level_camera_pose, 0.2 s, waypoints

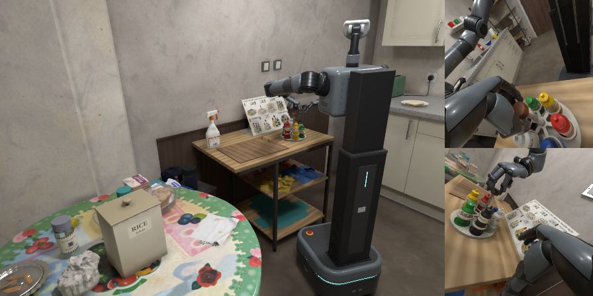R 689 627 2228, -29 96 1, -96 -29 6, 96, tips 17 -13 122, 29 106 123, 6 107 125, -18 107 121. L 498 576 2057, 0 100 1, -93 0 36, 39, tips 18 -19 124, 26 -74 125, 6 -74 125, -13 -42 58. Base. Camera 762, -2 37 93, 100 5 0
R672657807471596501404471506096t500500500i500500500m500500500r500500500 L625644764500600501407500536039t500500500i500500500m500500500r500500500 B500500500

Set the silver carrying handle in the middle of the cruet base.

R672657807471596501404471506095t500500501 L625644764501600501400501491045t499503500i500497500m500497500r500501505
